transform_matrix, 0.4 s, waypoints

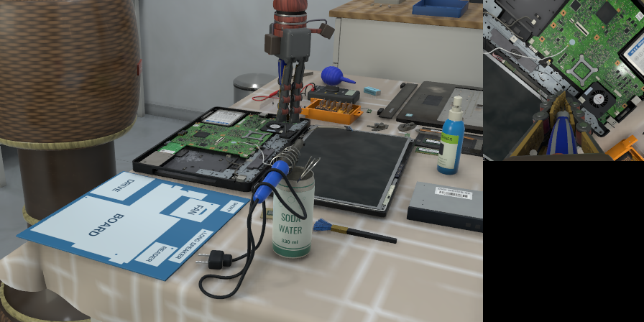R 537 -270 71, 0 0 -100, -35 94 0, 11. Base. Camera 416 -1443 457, 2 92 -39, 100 -2 1
matrix: -0.937 -0.350 -0.005 0.537 -0.350 0.937 0.000 -0.270 0.004 0.002 -1.000 0.071; gripper: 0.011
base: 0.000 0.000 0.000

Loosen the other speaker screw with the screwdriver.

matrix: -0.269 -0.963 -0.005 0.537 -0.963 0.269 -0.001 -0.271 0.003 0.005 -1.000 0.069; gripper: 0.001
